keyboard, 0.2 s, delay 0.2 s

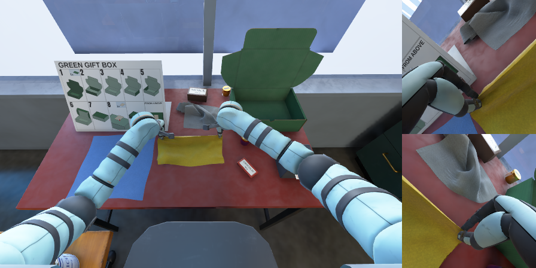R 80 625 445, 0 98 -20, -1 20 98, 0, tips 13 33 103, 14 46 104, 6 38 52. L -164 623 438, 1 100 -4, 1 -4 -100, 0, tips 13 -30 104, 15 -42 105, 5 -38 52. Base. Head 0 52. Camera 1465, 0 81 58, 100 0 0

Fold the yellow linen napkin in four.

R> f5 w5 k3 L> f6 w7 k4
